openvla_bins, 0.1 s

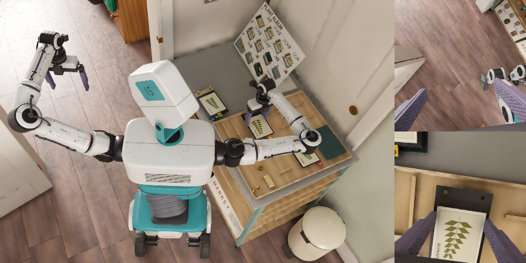R 292 -60 1729, -4 52 85, 91 -33 25, 91. L -530 -188 1451, -4 52 85, 100 4 3, 128. Base. Camera 1476, 4 -52 -85

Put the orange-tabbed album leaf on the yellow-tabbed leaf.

114 117 125 128 127 127 165 128 128 128 128 128 128 255 128 128 128
